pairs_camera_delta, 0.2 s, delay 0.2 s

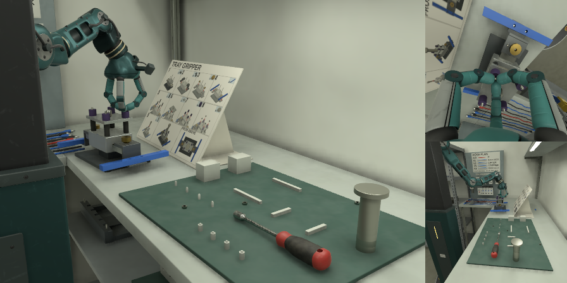R -245 -85 1154, -1 97 26, -84 13 -53, 5, tips 0 -12 137, 9 5 137, -9 5 137. Base. Camera 361, 0 -97 -26

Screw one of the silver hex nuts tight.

position x=+0 y=+1 z=+1 rotation rx=-0.2 ry=+51.9 rz=+13.8 grip=+6 thumb thumb_x=+0 thumb_y=+21 thumb_z=-17 index index_x=-24 index_y=-14 index_z=-26 middle middle_x=+24 middle_y=-14 middle_z=-27 | base forward=+0 left=+0 turn_left=+0.0
